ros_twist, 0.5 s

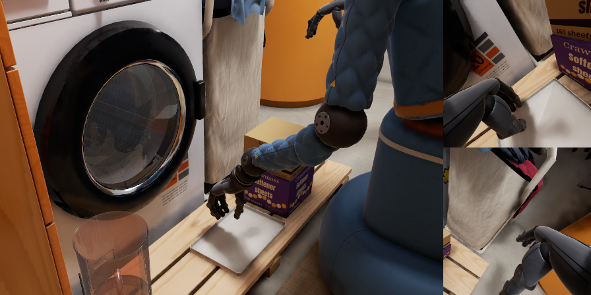R 494 -302 515, 0 0 -100, 100 0 0, 96, tips 17 -13 122, 29 106 123, 6 107 125, -18 107 121. L 482 245 143, -11 0 -99, -99 -1 11, 24, tips 17 -27 123, 25 -67 124, 6 -68 124, -14 -68 121. Camera -51 1021 891, 51 -70 -50, -81 -59 1

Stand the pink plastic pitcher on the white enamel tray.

right_twist: {linear: {x: 0.000, y: 0.000, z: 0.000}, angular: {x: 0.00, y: 0.00, z: 0.00}}
right_gripper: {position: 0.096}
right_thumb: {thumb_x: 0.000, thumb_y: 0.000, thumb_z: 0.000}
right_index: {index_x: 0.000, index_y: 0.000, index_z: 0.000}
right_middle: {middle_x: 0.000, middle_y: 0.000, middle_z: 0.000}
right_ring: {ring_x: 0.000, ring_y: 0.000, ring_z: 0.000}
left_twist: {linear: {x: -0.025, y: 0.129, z: 0.175}, angular: {x: 0.02, y: -0.24, z: 0.17}}
left_gripper: {position: 0.031}
left_thumb: {thumb_x: 0.000, thumb_y: 0.007, thumb_z: 0.000}
left_index: {index_x: 0.001, index_y: -0.008, index_z: 0.000}
left_middle: {middle_x: 0.000, middle_y: -0.004, middle_z: 0.000}
left_ring: {ring_x: 0.000, ring_y: -0.005, ring_z: 0.000}
